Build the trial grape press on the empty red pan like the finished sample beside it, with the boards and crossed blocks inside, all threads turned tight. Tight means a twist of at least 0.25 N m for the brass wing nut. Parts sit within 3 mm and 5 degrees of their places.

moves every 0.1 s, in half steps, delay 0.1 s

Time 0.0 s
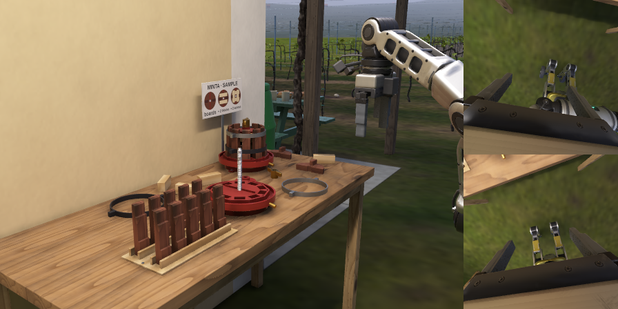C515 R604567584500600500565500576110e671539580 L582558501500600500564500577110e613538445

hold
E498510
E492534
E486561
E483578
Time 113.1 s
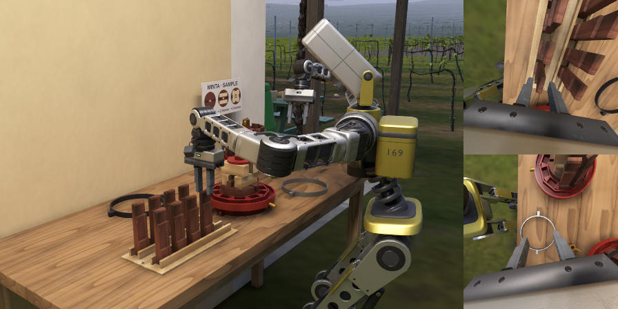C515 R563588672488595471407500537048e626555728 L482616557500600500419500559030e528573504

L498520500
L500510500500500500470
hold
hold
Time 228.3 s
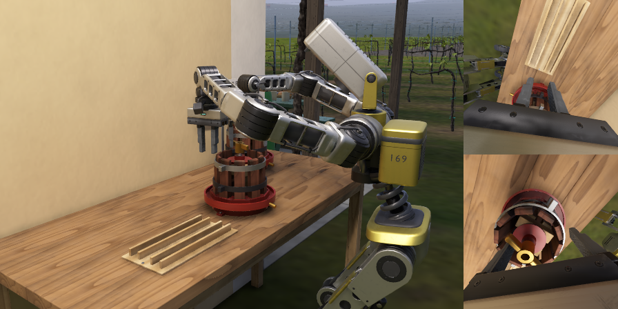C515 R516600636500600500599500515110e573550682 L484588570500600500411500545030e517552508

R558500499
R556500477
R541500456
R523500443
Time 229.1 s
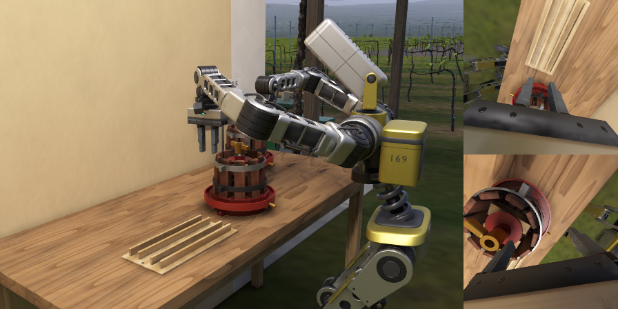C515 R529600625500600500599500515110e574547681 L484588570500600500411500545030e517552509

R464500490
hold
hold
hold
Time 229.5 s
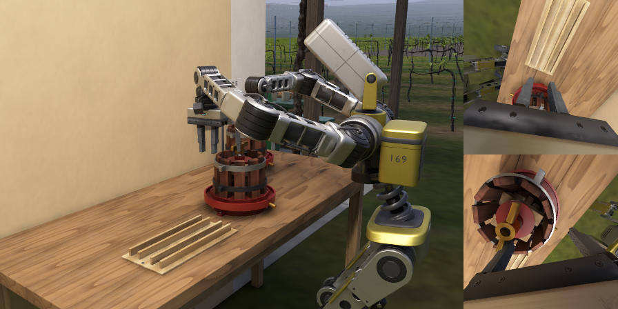C515 R521600622500600500599500515110e570548676 L484588570500600500411500545030e517552509

R477502513
R457502530
R459502545
R477502557e510500518
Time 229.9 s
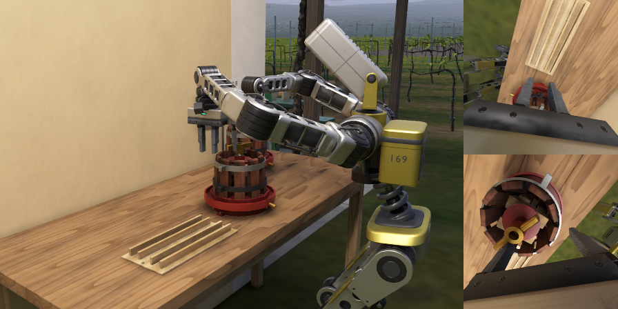C515 R517601625500600500599500515109e569549675 L484588570500600500411500545030e517552509

R501500560
R525500555
R545502539
R556500521
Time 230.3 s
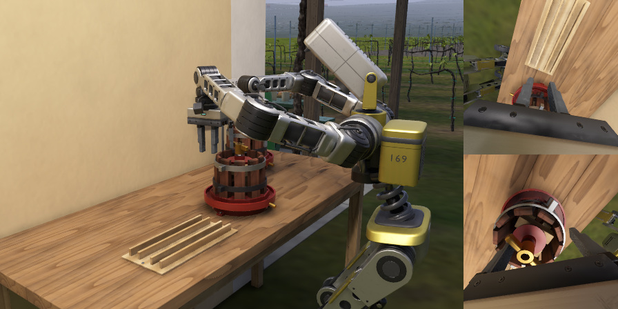C515 R517601637500600500599500515110e573550682 L484588570500600500411500545030e517552508

R560500497
R553500476
R539502455
R520502442
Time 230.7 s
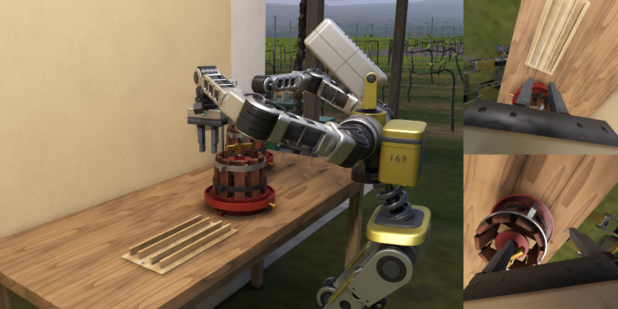C515 R528601637500600500599500515110e579548689 L484588570500600500411500545030e517552509

R496500438
R475500445
R457502461
R444502479
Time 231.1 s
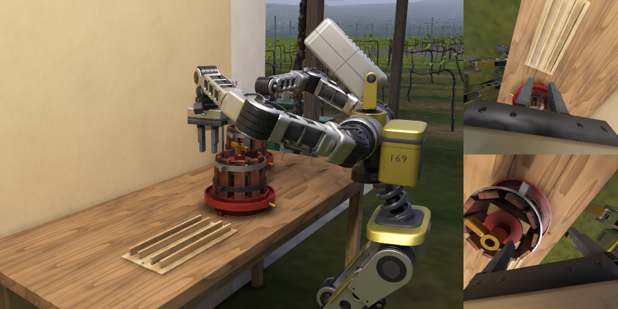C515 R528601625500600500599500515110e574547681 L484588570500600500411500545030e517552509

R441502505
R445502527
R461502545
R479502556e513500521
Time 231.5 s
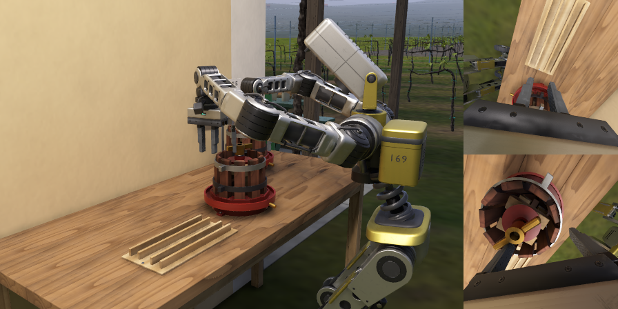C515 R517602625501600500599499515110e568550675 L484588570500600500411500545030e517552509

R504500562
R527500555
R545500539
R556500519
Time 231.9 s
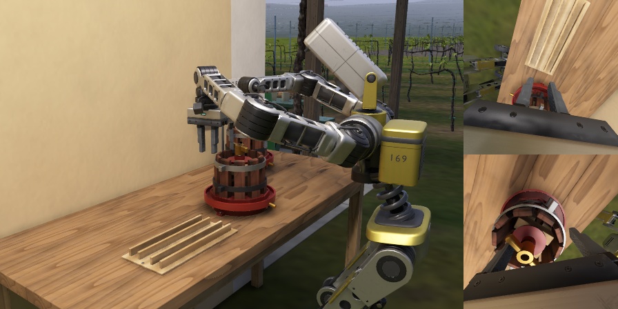C515 R517602637500600500599500515110e573550682 L484588570500600500411500545030e517552508

R559500495
R555500473
R538502453
R518502442
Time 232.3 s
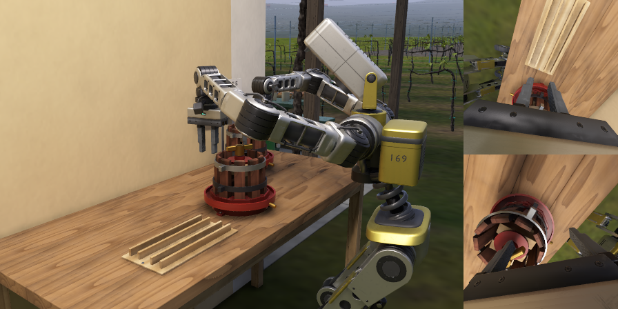C515 R529602637500600500599500515110e579549689 L484588570500600500411500545030e517552508

R494502439
R473500445
R455500461
R444502481
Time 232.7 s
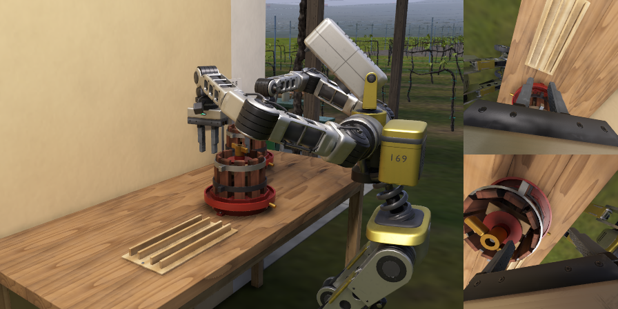C515 R528602625500600500599500514110e573548681 L484588570500600500411500545030e517552509

R442502507
R444502521
R447502503
R451500483
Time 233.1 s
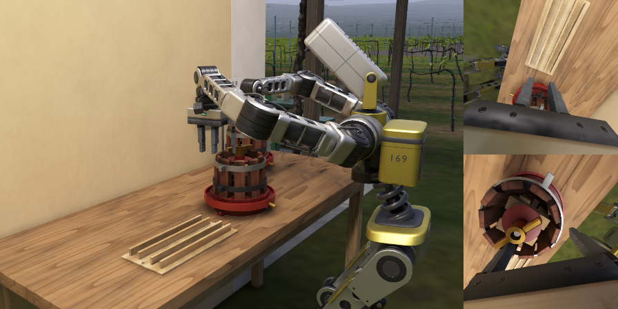C515 R516603624500600500599500515110e568550675 L484588570500600500411500545030e517552508

R464500506
R479500542
R489500541
hold
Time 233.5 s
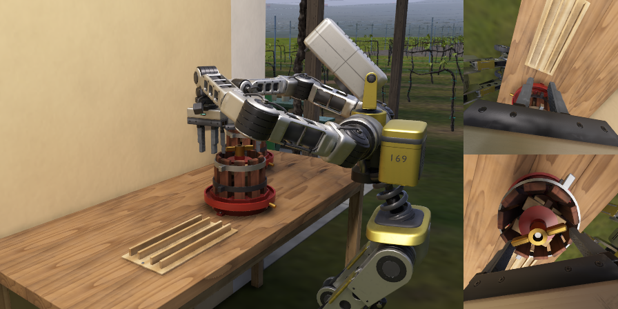C515 R508603627500600500599500515110e565552671 L484588570500600500411500545030e517552508

hold
hold
hold
R500500500500494500500
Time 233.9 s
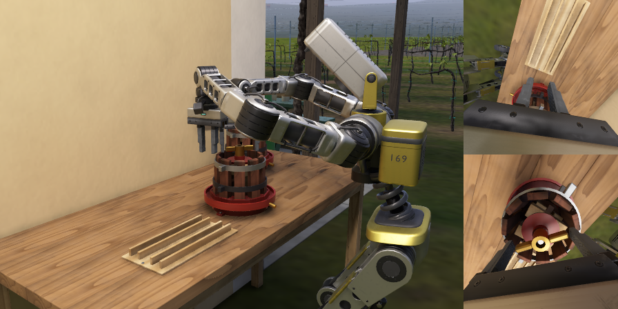C515 R508603629500600500599500515110e566552672 L484588570500600500411500545030e517552508

R500500500500488500500
R500502500500486500500
R500502500500486500460e501494498
R500500500500492500460
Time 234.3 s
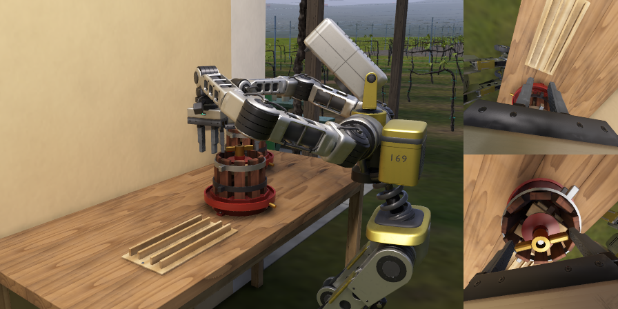C515 R508603629500600500598500522110e566552672 L484588570500600500411500545030e517552508

R502498499500498500460
R502498499500500500490
R502498499500502500490
R500498500500516500490
R500498500500534500500
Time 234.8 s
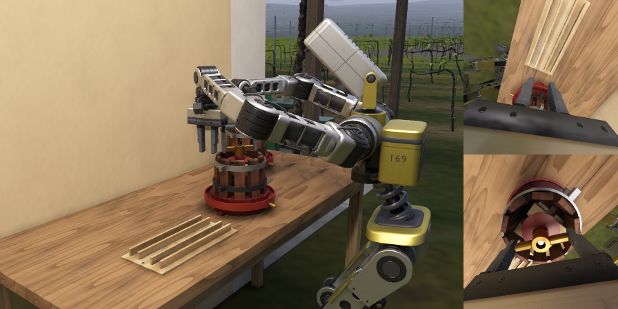C515 R508603629500600500597500525100e566551672 L484588570500600500411500545030e517552509

R500498500500550500500
R500498500500560500500
R500498500500564500500
R500498500500564500500
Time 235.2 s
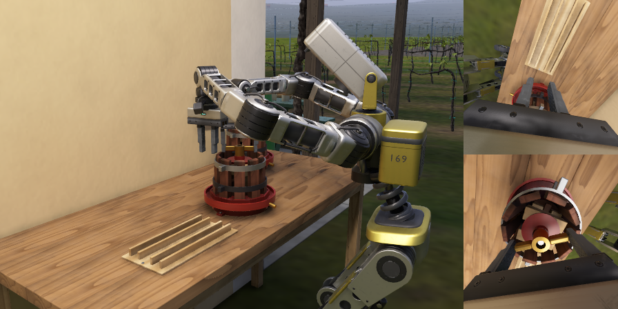C515 R508603629500600500600500490100e566550671 L484588570500600500411500545030e517552509

R500498500500562500500
R500498500500562500500
R500498500500558500500
R500498500500552500500
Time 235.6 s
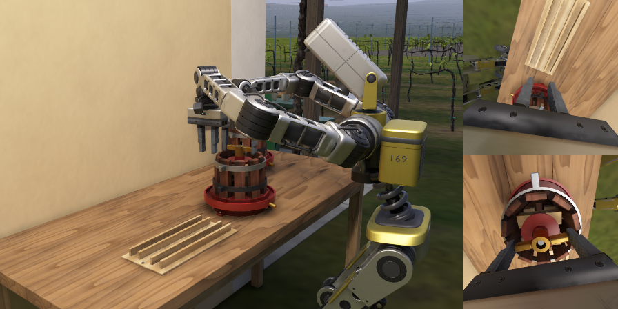C515 R508603629500600500584500445100e567549671 L484588570500600500411500545030e517552509

R500498500500542500500
R500498500500532500500
R500498500500520500500
hold
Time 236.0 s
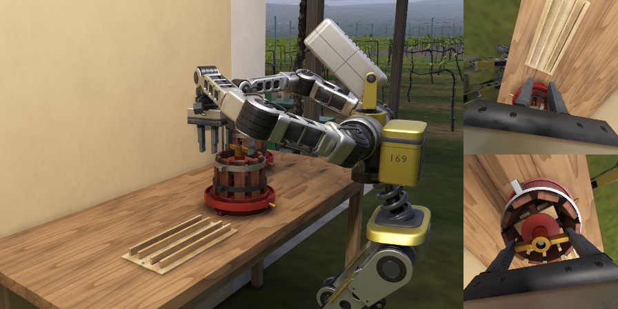C515 R508603629500600500563500422100e567548670 L484588570500600500411500545030e517552509

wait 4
R500496500
hold
hold
R500496500500504500511
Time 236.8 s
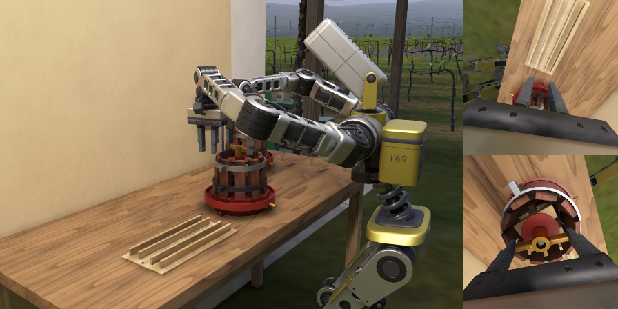C515 R508603629500600500561500421100e567548670 L484588570500600500411500545030e517552509

hold
hold
hold
R500492500
R500474500
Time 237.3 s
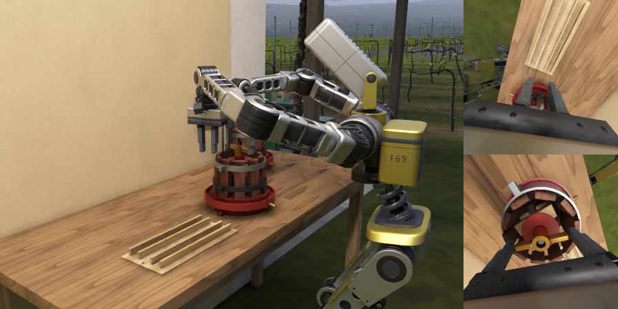C515 R508603629500600500559500420110e567547670 L484588570500600500411500545030e517552509

R502454499
R506442498
R525446499
R556458500e537462527
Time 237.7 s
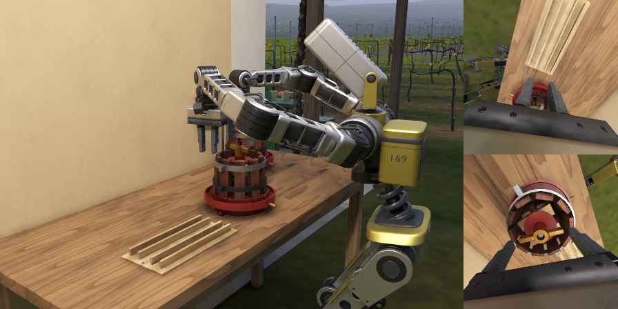C515 R508594629500600500559500419110e568544669 L484588570500600500411500545030e517552509

R584468502
R597476503
R597482503
R590484500
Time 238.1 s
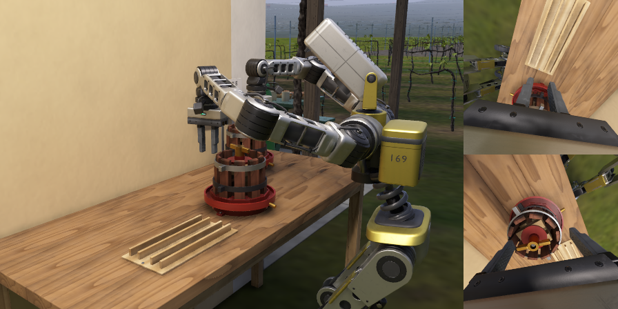C515 R524586629499600500559501420110e578536677 L484588570500600500411500545030e517552509

R575486501
R556490500
R535494500
R516498499
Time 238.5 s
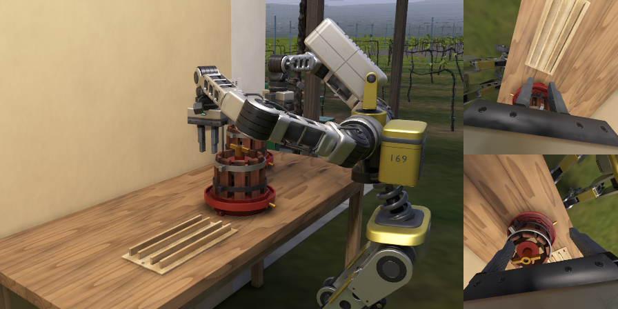C515 R541583629499600500559501419110e587533684 L484588570500600500411500545030e517552508

hold
hold
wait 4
R498502501
hold
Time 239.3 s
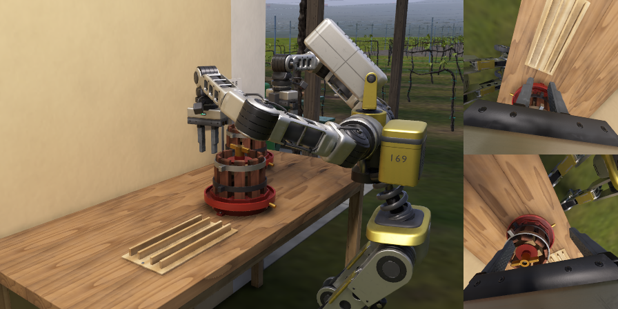C515 R543583629500600500559500420110e588533685 L484588570500600500411500545030e517552509

hold
hold
hold
hold
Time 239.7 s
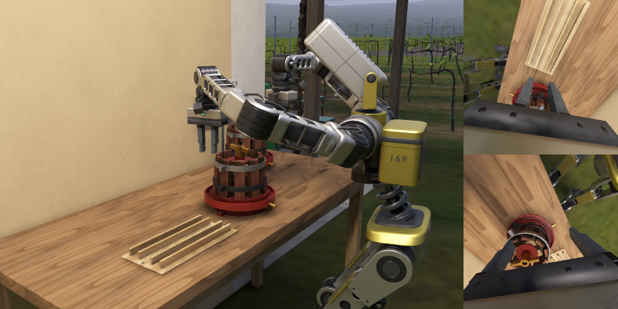C515 R543583629500600500559500420110e588533685 L484588570500600500411500545030e517552509

hold
hold
hold
hold
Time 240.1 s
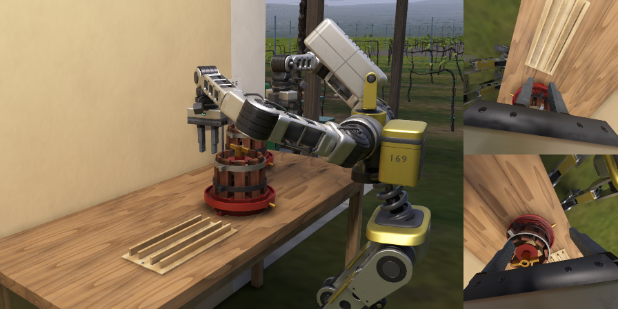C515 R543583629500600500559500420110e588533685 L484588570500600500411500545030e517552509

done
